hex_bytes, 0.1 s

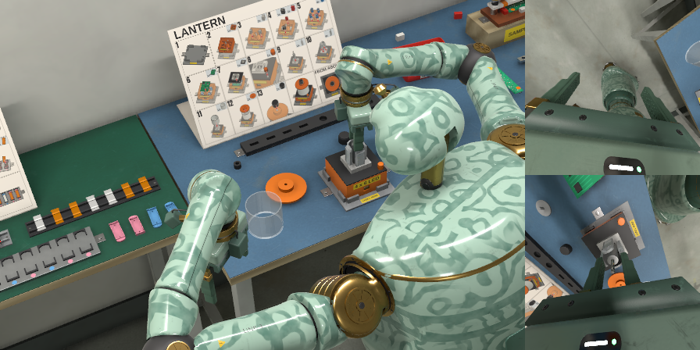R 115 1339 1439, 0 100 0, 16 0 -99, 30. L -154 1254 1008, 0 100 0, 46 0 89, 110. Base. Camera 1471, -5 71 71, 100 7 0

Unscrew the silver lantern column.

800800800800800800FFF800800800800800800000800800800
